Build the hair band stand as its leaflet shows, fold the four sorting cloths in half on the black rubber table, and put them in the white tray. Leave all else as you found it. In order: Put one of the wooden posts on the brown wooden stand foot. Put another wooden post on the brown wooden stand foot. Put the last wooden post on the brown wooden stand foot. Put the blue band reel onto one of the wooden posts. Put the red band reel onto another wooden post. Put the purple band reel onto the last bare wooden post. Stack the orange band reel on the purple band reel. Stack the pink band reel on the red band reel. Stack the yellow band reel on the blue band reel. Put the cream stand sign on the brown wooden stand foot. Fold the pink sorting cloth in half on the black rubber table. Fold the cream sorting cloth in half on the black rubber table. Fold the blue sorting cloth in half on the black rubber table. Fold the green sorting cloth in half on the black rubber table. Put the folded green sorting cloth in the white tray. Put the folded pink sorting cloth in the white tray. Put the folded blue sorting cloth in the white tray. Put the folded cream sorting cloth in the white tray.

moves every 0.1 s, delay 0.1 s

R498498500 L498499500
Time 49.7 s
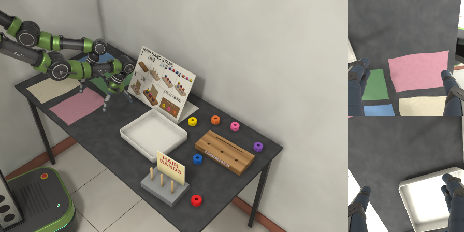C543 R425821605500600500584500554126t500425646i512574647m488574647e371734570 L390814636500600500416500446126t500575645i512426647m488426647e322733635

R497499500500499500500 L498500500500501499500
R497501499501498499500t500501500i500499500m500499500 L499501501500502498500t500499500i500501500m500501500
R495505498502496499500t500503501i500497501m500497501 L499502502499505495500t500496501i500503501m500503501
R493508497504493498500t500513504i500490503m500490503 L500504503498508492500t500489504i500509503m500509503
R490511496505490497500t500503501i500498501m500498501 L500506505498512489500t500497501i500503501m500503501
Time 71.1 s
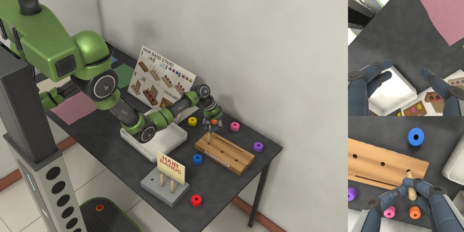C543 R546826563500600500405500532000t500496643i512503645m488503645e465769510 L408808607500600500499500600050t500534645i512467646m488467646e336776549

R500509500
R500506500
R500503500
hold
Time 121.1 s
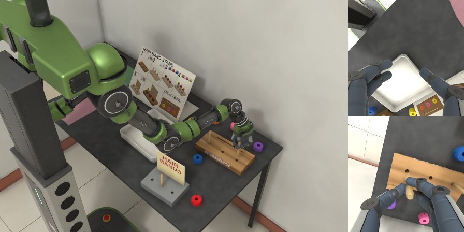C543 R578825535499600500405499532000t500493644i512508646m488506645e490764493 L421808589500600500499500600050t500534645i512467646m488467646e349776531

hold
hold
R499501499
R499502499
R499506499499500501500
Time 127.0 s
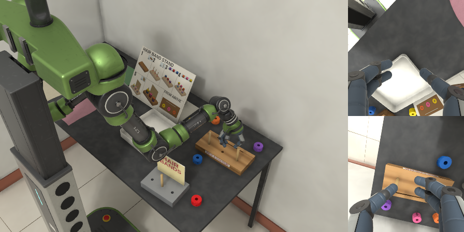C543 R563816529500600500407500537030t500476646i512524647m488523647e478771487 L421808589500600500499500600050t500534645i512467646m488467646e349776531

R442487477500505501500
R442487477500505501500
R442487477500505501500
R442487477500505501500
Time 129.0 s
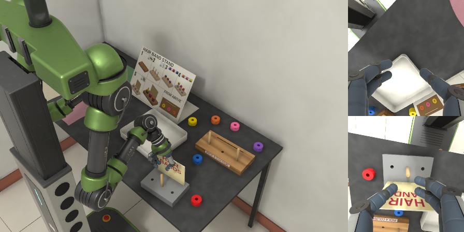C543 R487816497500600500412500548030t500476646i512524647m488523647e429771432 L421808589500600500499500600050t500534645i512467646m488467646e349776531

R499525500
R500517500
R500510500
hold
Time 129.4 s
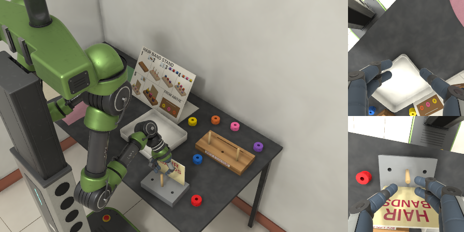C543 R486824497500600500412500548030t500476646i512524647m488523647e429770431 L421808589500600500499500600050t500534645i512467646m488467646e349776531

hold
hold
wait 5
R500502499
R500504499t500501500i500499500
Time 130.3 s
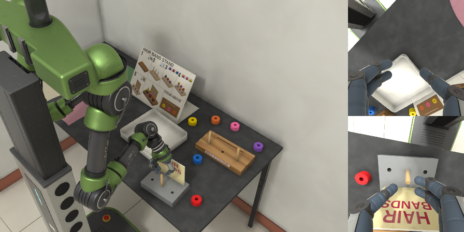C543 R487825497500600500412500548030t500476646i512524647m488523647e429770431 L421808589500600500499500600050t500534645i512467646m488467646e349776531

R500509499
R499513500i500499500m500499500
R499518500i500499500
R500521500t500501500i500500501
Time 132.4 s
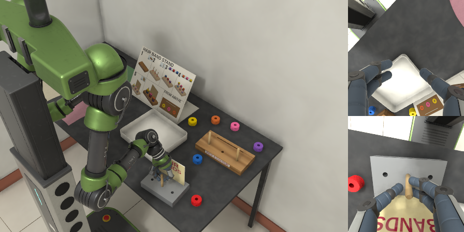C543 R487836497500600500412500548008t500487646i512513647m488512647e429770432 L421808589500600500499500600050t500534645i512467646m488467646e349776531

Rt500505500i500495500m500494500
Rt500501500i500494500m500495500
Rt500503498i500497498m500498498
Rt500506496i500495497m500496497
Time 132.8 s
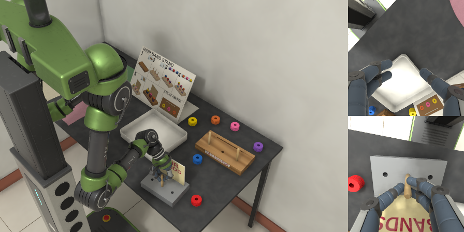C543 R487836497500600500412500548002t500489646i512509648m488507648e429770432 L421808589500600500499500600050t500534645i512467646m488467646e349776531

Rt500510495i500495497m500495497
Ri500494497
hold
Rt500506498
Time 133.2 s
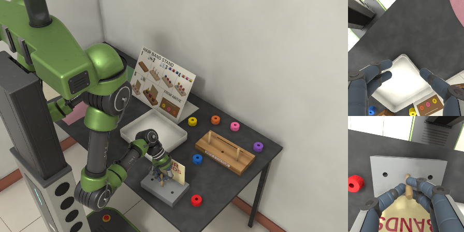C543 R487836497500600500412500548000t500492644i512509646m488505646e429770432 L421808589500600500499500600050t500534645i512467646m488467646e349776531

Rm500496498
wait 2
R499498499
R499496499
R499492499
R500487500
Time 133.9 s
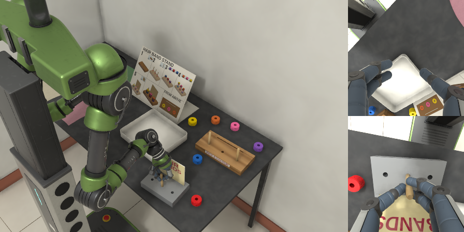C543 R486836497500600500412500548000t500493644i512509646m488505645e429770431 L421808589500600500499500600050t500534645i512467646m488467646e349776531

R500482500
R500478500
R500475500
R500472500
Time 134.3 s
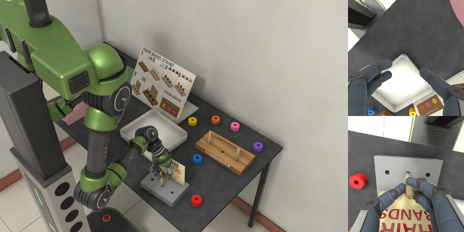C543 R487830497500600500412500548000t500493644i512509646m488505645e428770431 L421808589500600500499500600050t500534645i512467646m488467646e349776531

R499468499
R499464499
R499459499
R501456501
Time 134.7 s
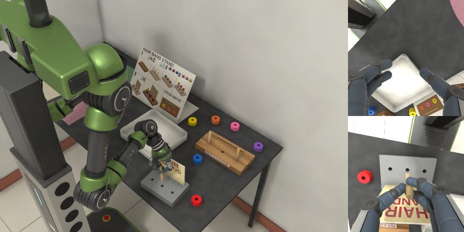C543 R487820497500600500412500548000t500493644i512509646m488505645e428770431 L421808589500600500499500600050t500534645i512467646m488467646e349776531

R503453504500497500500
R507451507500494500500
R511449511500489500500
R515449515500487500500
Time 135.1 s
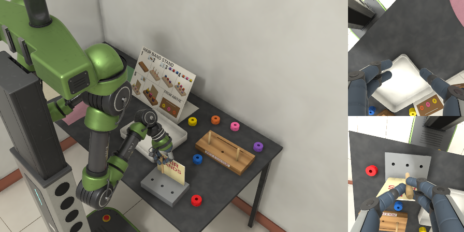C543 R488806498500600500411500545000t500493644i512509646m488505645e430771434 L421808589500600500499500600050t500534645i512467646m488467646e349776531

R523457520500488500500
R531468525500491500500
R540480529
R545489531
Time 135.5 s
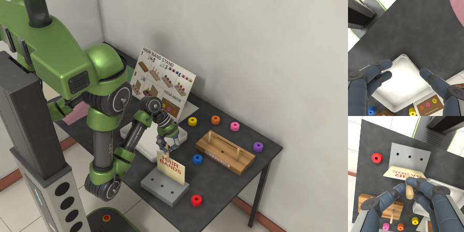C543 R495793505500600500406500534000t500493644i512509646m488505645e435776445 L421808589500600500499500600050t500534645i512467646m488467646e349776531

R548496532
R548503532
R548511532
R547518530
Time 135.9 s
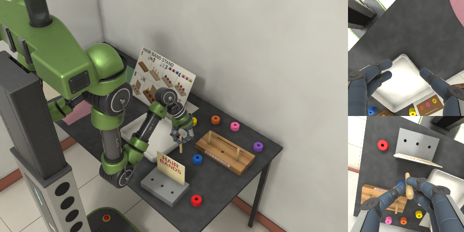C543 R510792515499600500405499532000t500493644i512509646m488505645e445779461 L421808589500600500499500600050t500534645i512467646m488467646e349776531

R546522530
R545524529
R545525529
R545526529
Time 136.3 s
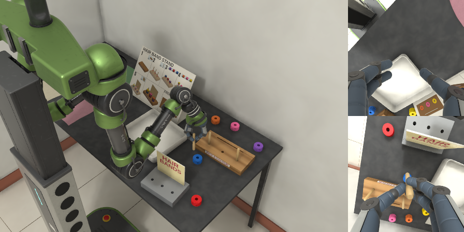C543 R525799525499600500405499532000t500493644i512509646m488505645e454778472 L421808589500600500499500600050t500534645i512467646m488467646e349776531

R545526530
R545526530
R545526529
R544527529
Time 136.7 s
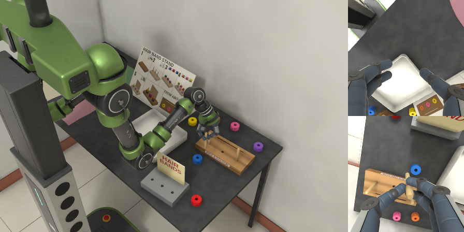C543 R539807534499600500405499533000t500493644i512509646m488505645e463776481 L421808589500600500499500600050t500534645i512467646m488467646e349776531

R543529528
R541531527
R538530524
R533528521
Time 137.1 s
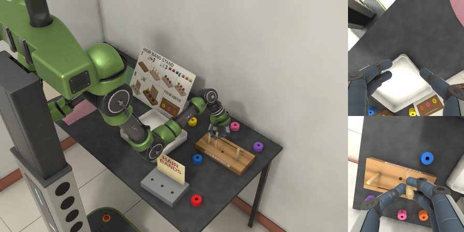C543 R553817543499600500405499533000t500493644i512509646m488505645e473772489 L421808589500600500499500600050t500534645i512467646m488467646e349776531

R525522516
R517515511
R510508506
hold
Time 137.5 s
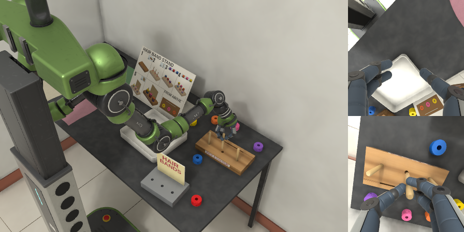C543 R561824549499600500405499532000t500493644i512509646m488505645e481767495 L422808589500600500499500600050t500534645i512467646m488467646e349776531

hold
hold
hold
R499501500
R499502500
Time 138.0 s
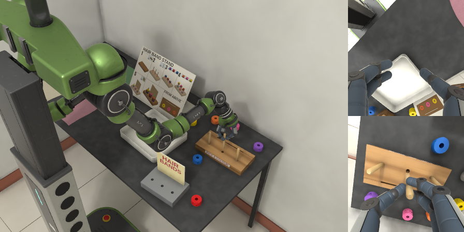C543 R562825549500600500405500533000t500493644i512509646m488505645e482766496 L421808589500600500499500600050t500534645i512467646m488467646e349776531

R499506500499500501500
R499509500
R499511500499500502500
R499513500
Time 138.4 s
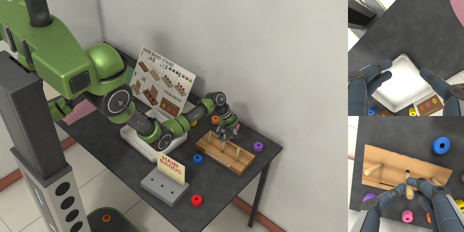C543 R562827549499600499405499533000t500493644i512509646m488505645e482766497 L421808589500600500499500600050t500534645i512467646m488467646e349776531

R499513499499500501500
R499513499
R499511499
R499511499
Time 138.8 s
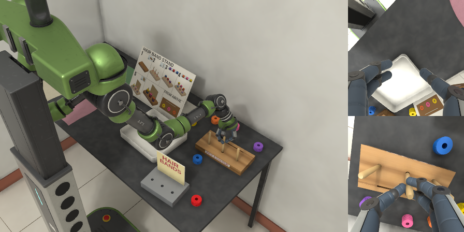C543 R562831549498600498405498533000t500493644i512509646m488505645e483765498 L421808589500600500499500600050t500534645i512467646m488467646e349776531

R499511499
R499511499
R500510500
R499509500
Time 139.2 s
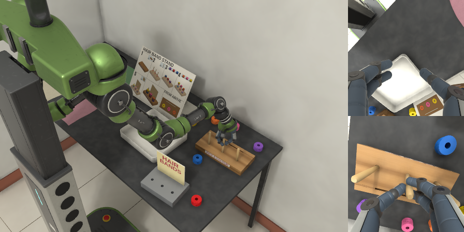C543 R562835549498600498405498532000t500493644i512509646m488505645e484765498 L421808589500600500499500600050t500534645i512467646m488467646e349776531

R499507500
R499504499
R500502499
hold
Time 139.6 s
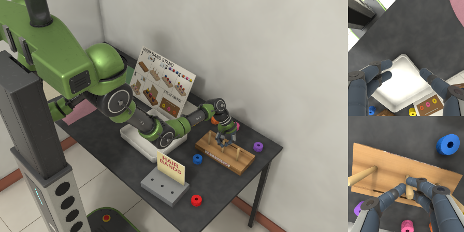C543 R562837549498600498405498532000t500493644i512509646m488505645e484765498 L421808589500600500499500600050t500534645i512467646m488467646e349776531

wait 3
Rt500500499i500499499m500502500
Rt500491501i500508500m500511501
Rt500484501i500513500m500517501
Rt500484502i500514501m500518502
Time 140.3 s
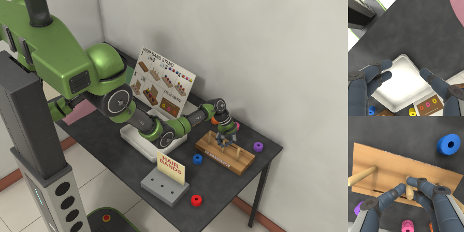C543 R562837549498600498405498533000t500491644i512510646m488506645e484765498 L421808589500600500499500600050t500534645i512467646m488467646e349776531

Rt500490501i500512501m500517502
Ri500506500m500509501
Ri500501500m500502500
Rm500498500
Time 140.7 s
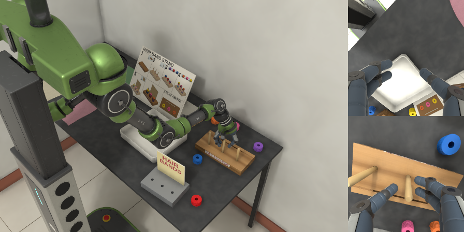C543 R562837549498600498405498533031t500476646i512525647m488525647e484765498 L421808589500600500499500600050t500534645i512467646m488467646e349776531

hold
Ri500499500
hold
hold
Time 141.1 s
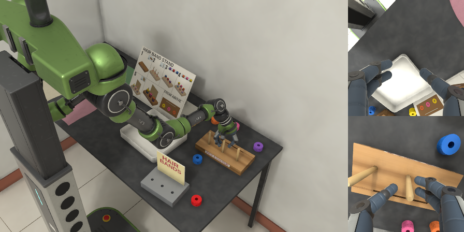C543 R562837549498600498405498533030t500476646i512524647m488523647e484765498 L421808589500600500499500600050t500534645i512467646m488467646e349776531

hold
hold
R499496500
R499493500t500498500i500501500m500502500
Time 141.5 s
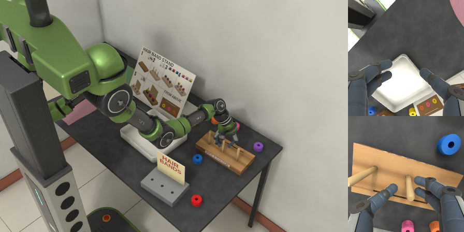C543 R562837549498600498405498533030t500476646i512523646m488523647e484765498 L421808589500600500499500600050t500534645i512467646m488467646e349776531

R499486500501500499500
R499479499t500497500i500503500m500503500
R499471499
R497467499501500499500t500497500i500504500m500503500
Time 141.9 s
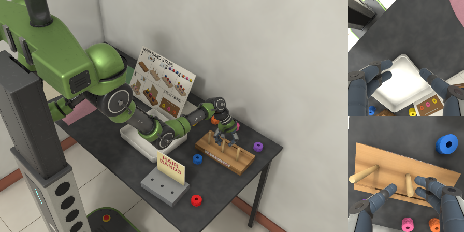C543 R562834549498600499405499533033t500474646i512524647m488525647e483765498 L421808589500600500499500600050t500534645i512467646m488467646e349776531

R493467498t500497500m500503500
R486471497501501499500t500497500i500503500m500504500
R475480494501502499500t500495500i500504500m500505500
R463490492500504500500t500497500m500503500
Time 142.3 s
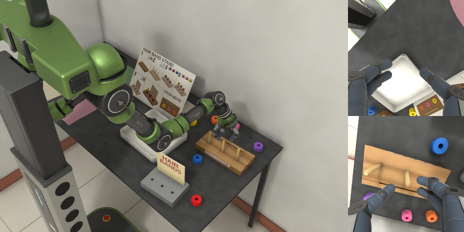C543 R561824549500600500405500533040t500471646i512528647m488528647e481767496 L421808589500600500499500600050t500534645i512467646m488467646e349776531

R453497490500506500500t500494500i500506500m500506500
R447501488500507500500t500497500i500504500m500503500
R444503487500507500500t500493500i500507500m500507500
R445504487500507500500t500497500i500503500m500503500
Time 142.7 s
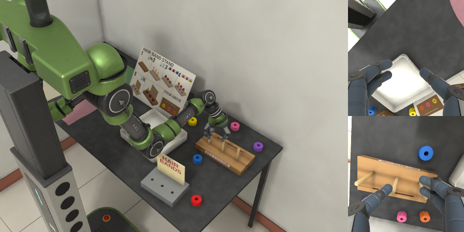C543 R548822546500600500407500538051t500465646i512533647m488533647e472772490 L421808589500600500499500600050t500534645i512467646m488467646e349776531

R452508489500506500500t500494500i500506500m500506500
R461513491500505501500t500497500i500504500
R474522494t500496500i500504500m500504500
R484529496i500503500m500503500
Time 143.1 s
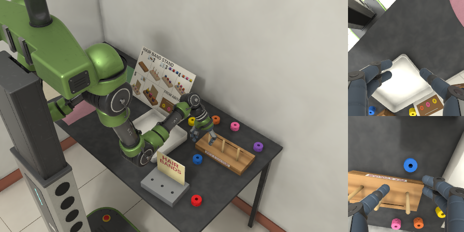C543 R532824543501600500410500544061t500460646i512539647m488538647e463776483 L421808589500600500499500600050t500534645i512467646m488467646e349776531

R492534498
R496535499t500498500
R498533499i500501500
R499529499
